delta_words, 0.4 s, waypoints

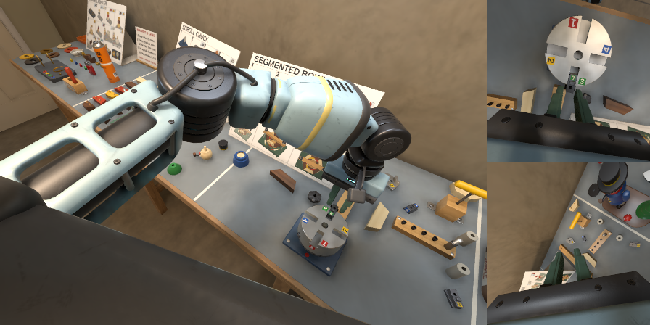R 495 234 201, 19 81 55, 15 53 -83, 21. L 226 449 273, -3 100 -5, -77 1 63, 21. Base. Head 19 48. Camera 555, 0 74 67, 100 0 0

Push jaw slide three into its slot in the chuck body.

R right 0 L left 7 up 1 away 12 tipaway 4 tipright 3 B500500500 E499500
